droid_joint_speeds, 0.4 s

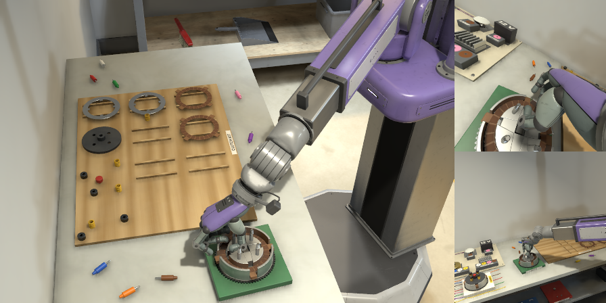R joints -30 80 102 -24 -45 62, 674 318 909, 7 24 -97, 96 -27 1, 15, tips 17 24 104, 18 71 105, 7 36 85, -8 30 74, -18 31 67. Torso joints 705. Base. Camera 977 974 1847, -32 -67 -67, -90 43 0

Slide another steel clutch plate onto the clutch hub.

[0.00, 0.04, -0.005, 0.01, -0.04, -0.02, 0.84, 0.000, 0.000, 0.000, 0.000, 0.000, 0.000, 0.000, -0.001, 0.003, 0.001, 0.001, 0.003, -0.003, 0.004, 0.007, 0.000, 0.000, 0.000, 0.000]
